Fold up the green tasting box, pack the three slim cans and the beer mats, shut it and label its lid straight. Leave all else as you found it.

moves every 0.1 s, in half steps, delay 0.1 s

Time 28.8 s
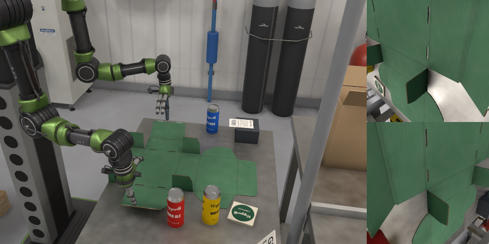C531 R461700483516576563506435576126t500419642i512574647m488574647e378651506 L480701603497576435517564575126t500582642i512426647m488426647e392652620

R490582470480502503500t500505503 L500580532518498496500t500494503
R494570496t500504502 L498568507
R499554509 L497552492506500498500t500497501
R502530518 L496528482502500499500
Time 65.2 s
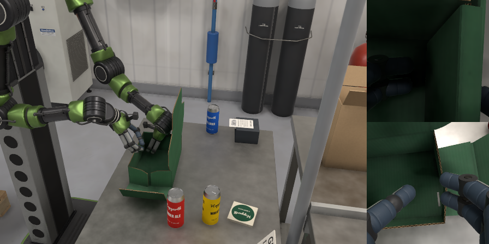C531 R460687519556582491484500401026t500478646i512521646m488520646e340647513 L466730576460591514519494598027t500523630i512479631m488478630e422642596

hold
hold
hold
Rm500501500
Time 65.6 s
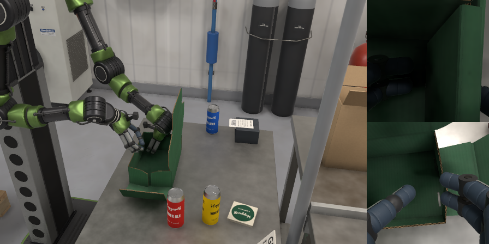C531 R460687520557582491484500401026t500478646i512521646m488520646e340647513 L466730576460591514519494598027t500523630i512479631m488478631e422642596

Rt500492502i500508502m500508502
Rt500475505i500524505m500524505
Rt500460503i500537503m500542503
Rt500459499i500544498m500543499
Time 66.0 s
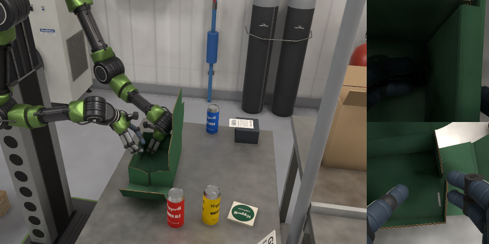C531 R460687520557582491484500401068t500456650i512541651m488542651e340647513 L466730576460591514519494598027t500523630i512479631m488478631e422642596

Rt500471496i500533496m500531496
Rt500483496i500519496m500517496
Rt500492497
hold
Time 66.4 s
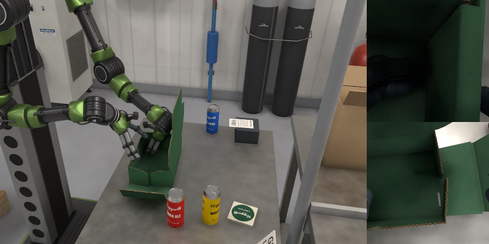C531 R460687520557582491484500401126t500427647i512573647m488572648e340647513 L466730576460591514519494598027t500523630i512479631m488478631e422642596

R500500500496494499500t500503499i500497499m500497499
R502500480478472499500t500511500i500489500m500488500
R508502460456448496500t500512500i500489499m500489499
R509502444443428494500t500511499i500489499m500490499
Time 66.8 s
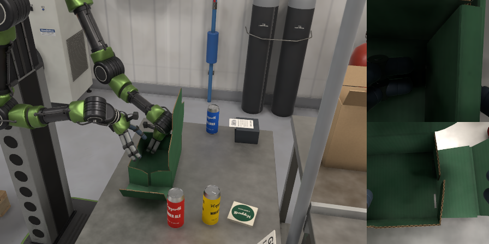C531 R461687517559580490498489401112t500435646i512564647m488564647e343648514 L466730576460591514519494598027t500523630i512479631m488478631e422642596

R508502441439422493500t500511499i500489499m500490499
R503500440439420493500t500511500i500488500m500489500
R499498441437420494500t500513500i500487500m500488500
R496496442435420494500t500513497i500487497m500488499
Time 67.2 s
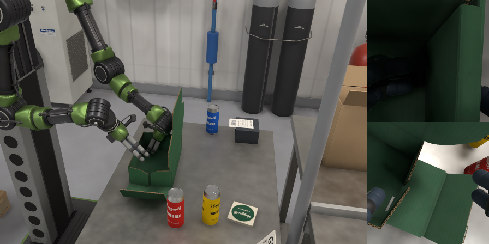C531 R462687507567574491536457417090t500446645i512553646m488553647e347649516 L466730576460591514519494598027t500523630i512479631m488478631e422642596

R493494441434422497500t500512493i500487492m500488494 Lm500490506
R494492439435420496500t500510490i500491491m500488489
R494490437440418497500t500505493i500495493m500494493
R494494437449416498500t500503496i500499497m500497496
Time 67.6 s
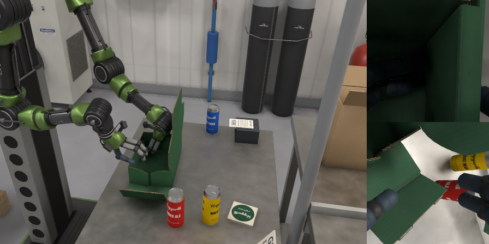C531 R462686496572569497564432466059t500461638i512537639m488537639e351650516 L466730576460591514519494598027t500523630i512479631m488478631e422642596

R490500438456414502500t500505499i500496499m500498500
R487510441465412503500t500501500i500499500m500500499
R483520442475412506500t500504499i500497499m500497499
R480530446483410506500t500506498i500496499m500495499
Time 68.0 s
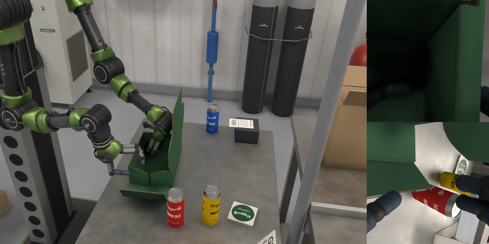C531 R459687484566572521567431526054t500464636i512535637m488536637e359651516 L466730576460591514519494598027t500523630i512479631m488478631e422642596

R478540446489408504500t500507498i500495499m500495499
R476550447492404503500t500497499i500502499m500501498
R475558449496402499500
R476564453496404499500
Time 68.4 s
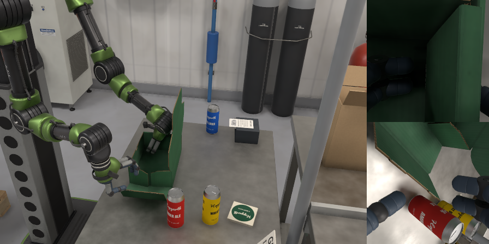C531 R456694476548574547547433558048t500468634i512533636m488533636e367651512 L466730576460591514519494598027t500523630i512479631m488478631e422642596

R478564459494412500500m500502500
R482552470492432501500
R487534481494454502500
R491516492496476501500
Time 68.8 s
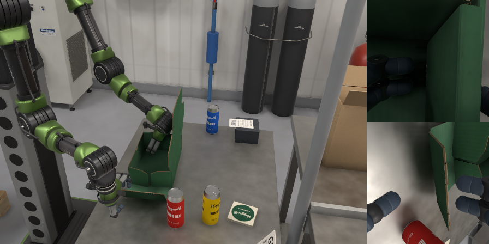C531 R451706468518576563511435575055t500464634i512536635m488535635e377651503 L466730576460591514519494598027t500523630i512479631m488479631e421642596

R496506499
hold
hold
hold
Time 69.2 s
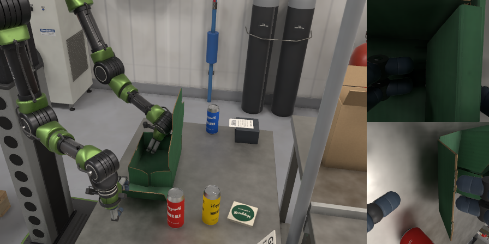C531 R451707468515576563508436576055t500464634i512536635m488535635e378651503 L466730576460591514519494598027t500523630i512479631m488479631e421642596

hold
hold
Lm500489506
R499496503
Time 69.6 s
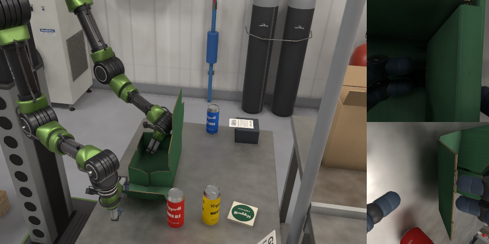C531 R451707468515576563508436576055t500464634i512536635m488535635e378651503 L466730576460591514519494598027t500523630i512479631m488479631e422642596

Lm500489505
hold
hold
R503526509504498499500
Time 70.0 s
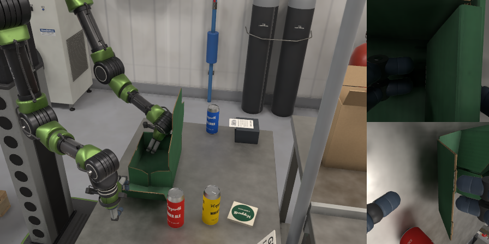C531 R451706468515576563508436576055t500464634i512536635m488535635e378651503 L466730576460591514519494598027t500523630i512479631m488478630e422642596

R508556516506498498500
R509576520510496499500
R508574525510496499500
R508550542512498498500
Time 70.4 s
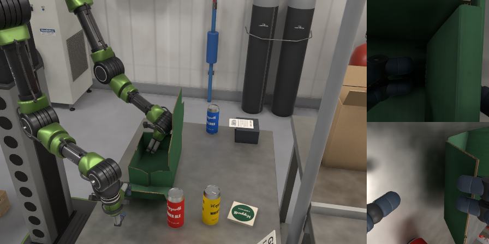C531 R452717471514573567506432573055t500464634i512536635m488535635e380650501 L466730576460591514519494598027t500523630i512479631m488478630e422642596

R508522563514498497500
R509498577514500497500
R509488583514498497500
R511486583516500497500
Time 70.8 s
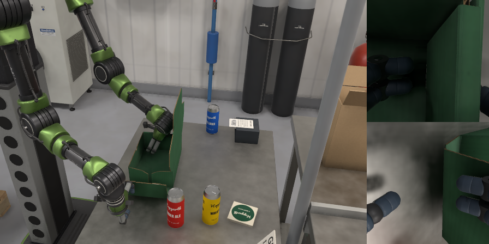C531 R454720483515567573504426567055t500464634i512536635m488535635e378651504 L466730576460591513519494598028t500523630i512479631m488478631e421642596

R511484583516498497500
R511484583516500497500
R511478583514500497500 Lm500490506
R511476583512500498500
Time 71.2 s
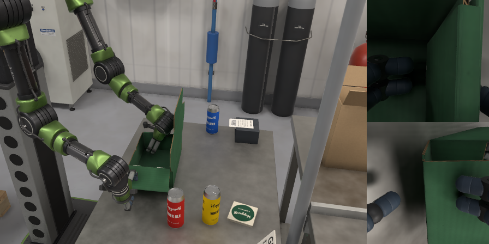C531 R456716497515559579502420559054t500464634i512535635m488535635e375651507 L466730576460591514519494598027t500523630i512479631m488478631e422642596

R510472581508500499500i500501501 Lm500491506
R510476581
R510480581500500500500
R508488575488500502500i500501501
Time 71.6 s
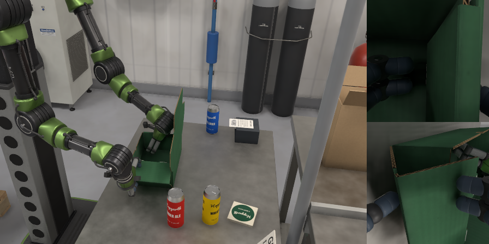C531 R458712509515556581502418557056t500463634i512536635m488535635e373651509 L466730576460591513519494598027t500523630i512479631m488478631e422642596

R507494565472502503500
R506504549449504506500i500499500
R506508536435504509500t500501501i500498500 L496504506498498501500t500503500i500496500m500487505
R504510524435504509500 L496488508492496488500m500486505
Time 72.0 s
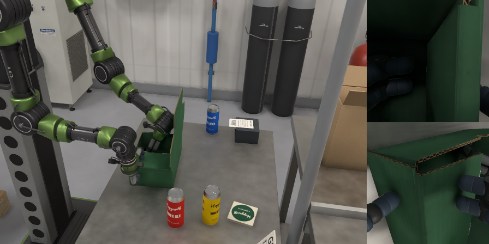C531 R459713520514576564506435576056t500463634i512537636m488535635e367651512 L466730576461591513519494598028t500523630i512478631m488478631e421643596

R503510516446504508500i500498500 L496468508487494473500
R502510512451504506500i500498500 L494452508483494461500t500498500i500502500m500496502
R501510510449504506500t500501500i500498500 L497444505478496446500t500495498i500504499m500510496
R499512511444504508500m500498497 L501448504471498432500t500498500i500502500m500501498
